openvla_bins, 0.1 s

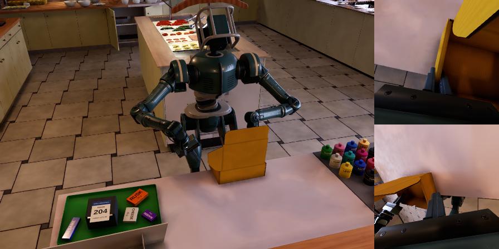R 44 164 1469, 49 69 54, -84 54 7, 0. L 366 169 1650, 12 99 11, -97 14 -21, 9. Base. Camera 1790, -2 -87 -50

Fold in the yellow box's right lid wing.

134 134 115 130 132 120 0 128 128 128 128 128 128 0 128 128 128
